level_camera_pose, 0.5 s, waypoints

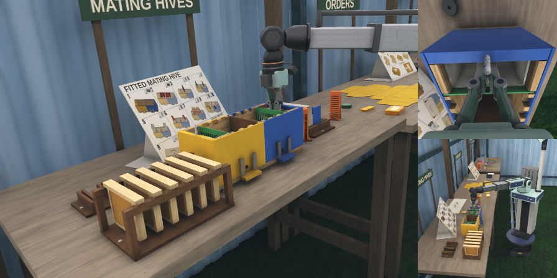R 184 282 1065, 1 100 0, 67 0 -75, 3. Camera 408, -3 31 95, 100 10 0
R546570516501600500567500425003

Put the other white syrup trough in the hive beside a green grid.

R546574516501600500567500425000
